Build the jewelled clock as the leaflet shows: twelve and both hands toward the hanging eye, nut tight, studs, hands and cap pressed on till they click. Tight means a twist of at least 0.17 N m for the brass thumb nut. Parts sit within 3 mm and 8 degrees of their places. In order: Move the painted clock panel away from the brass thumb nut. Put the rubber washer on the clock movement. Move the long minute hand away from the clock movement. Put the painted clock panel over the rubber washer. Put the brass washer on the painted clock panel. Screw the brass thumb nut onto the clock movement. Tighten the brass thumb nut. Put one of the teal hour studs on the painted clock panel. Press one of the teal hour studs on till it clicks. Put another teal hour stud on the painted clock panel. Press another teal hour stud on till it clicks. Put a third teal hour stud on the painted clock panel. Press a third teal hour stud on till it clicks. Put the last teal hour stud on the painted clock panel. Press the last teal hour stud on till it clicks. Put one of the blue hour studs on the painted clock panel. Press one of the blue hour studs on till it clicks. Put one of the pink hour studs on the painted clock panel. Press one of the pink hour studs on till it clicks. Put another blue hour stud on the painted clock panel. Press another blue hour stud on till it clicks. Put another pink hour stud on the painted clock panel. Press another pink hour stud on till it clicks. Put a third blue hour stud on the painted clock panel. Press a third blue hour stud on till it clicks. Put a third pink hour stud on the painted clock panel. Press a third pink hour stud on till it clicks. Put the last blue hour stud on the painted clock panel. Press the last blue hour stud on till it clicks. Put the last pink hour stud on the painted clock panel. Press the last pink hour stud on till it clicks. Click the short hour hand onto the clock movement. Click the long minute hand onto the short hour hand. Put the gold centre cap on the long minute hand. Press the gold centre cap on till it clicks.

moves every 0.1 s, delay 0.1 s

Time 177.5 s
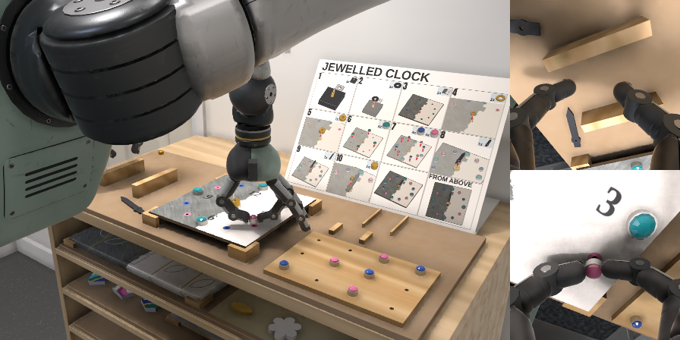C521 R498606454500600500600500500012t500483629i523589639m500513631r477589639e541497406 L424594522500600500587500549033t500526645i523399631m500475647r477398629e358494506

hold
hold
R500500498
hold
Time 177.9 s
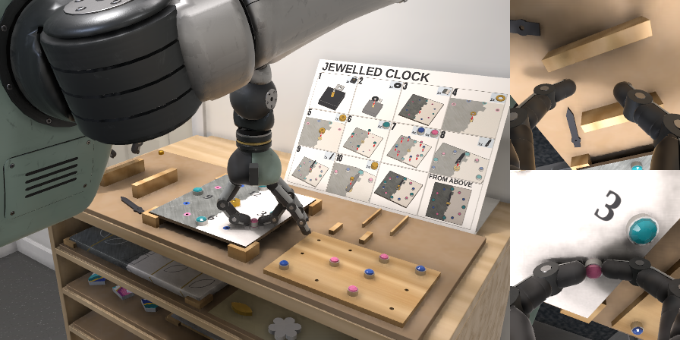C521 R498608454500600500600500500012t500483629i523589639m500513631r477589639e541498406 L424594522500600500587500549033t500526645i523399631m500475647r477398629e358494506

hold
hold
Rt500501500m500498499
Rt500501500m500499500
Rt500499500m500501500
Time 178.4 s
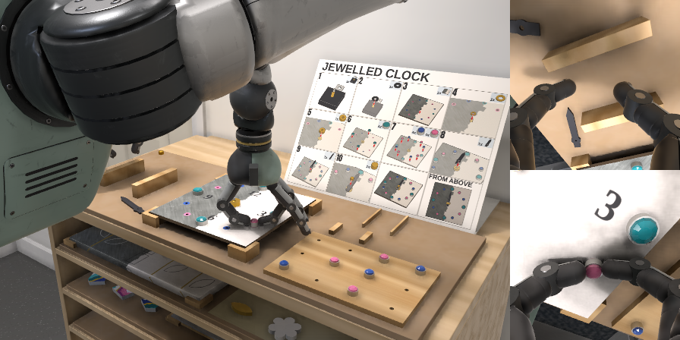C521 R498608454500600500600500500012t500483629i523589639m500513631r477589639e541498406 L424594522500600500587500549033t500526645i523399631m500475647r477398629e358494506

hold
Rt500498500m500501500
R501498499m500502500
R502491499t500495500i500501499m500505500r500501499
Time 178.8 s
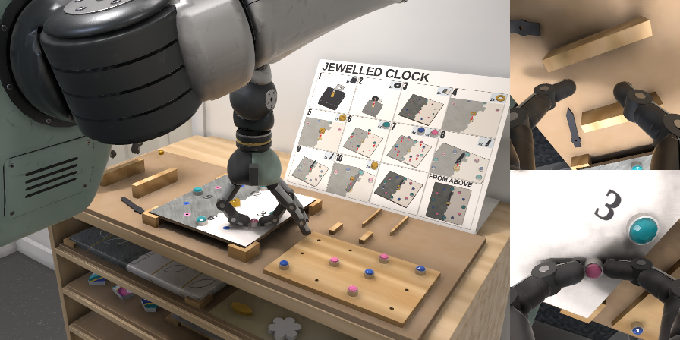C521 R498608454500600500600500500016t500482629i523589639m500515631r477589639e541498406 L424594522500600500587500549033t500526645i523399631m500475647r477398629e358494506

R503485499i500507495r500507495
R509489498i500510493r500510493
R514498498500499500500t500499500i500509493r500509494
R511505499t500501500i500507495m500501499r500507495
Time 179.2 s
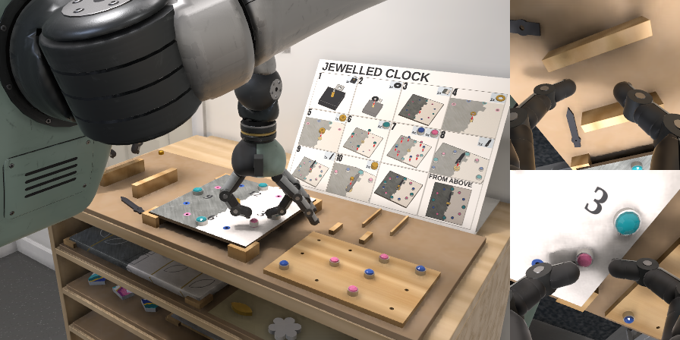C521 R502604454500600500600500501024t500478629i523597633m500519631r477598633e542495403 L424594522500600500587500549033t500526645i523399631m500475647r477398629e358494506

R504509499i500505496r500504497
R500511499r500502498
R500513499
Ri500502498r500502498
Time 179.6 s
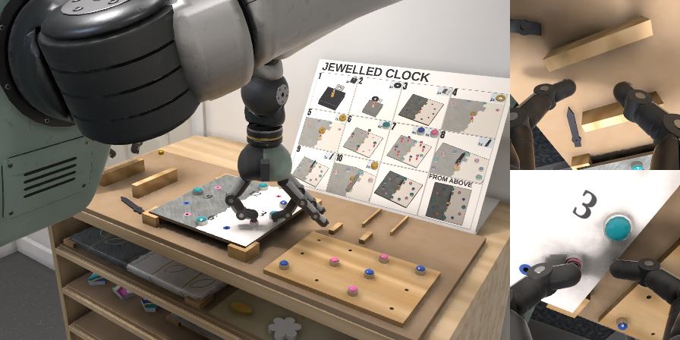C521 R502606454499600500600501501021t500481625i523601631m500520630r477600631e543497403 L423594522500600500587500549033t500526645i523399631m500475647r477398629e358494506

R503510499
Rt500497506
Rt500497507
R504508498t500496508
R504503498
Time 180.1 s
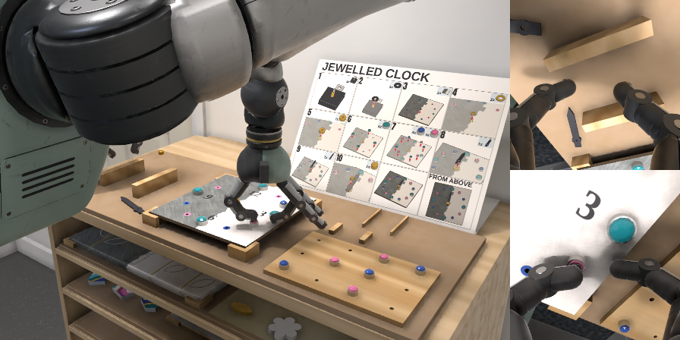C521 R501607454499600501600501502021t500481624i523601631m500520630r477601631e543497403 L424594522500600500587500549033t500526645i523399631m500475647r477398629e358494506

R504498498t500495509
R503496494500504499500t500495508
R503496487500508499500t500496506
R505499474499515499500
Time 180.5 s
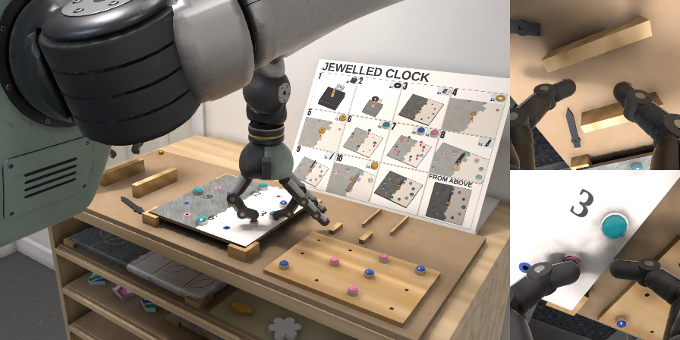C521 R503605453499600501600501497025t500477631i523601631m500520630r477601631e544496401 L424594522500600500587500549033t500526645i523399631m500475647r477398629e358494506

R508501462500522500500t500499502e515501474
R511501454500528500500t500502497
R512501451500530500500t500503495
R510503456500526500500t500503496
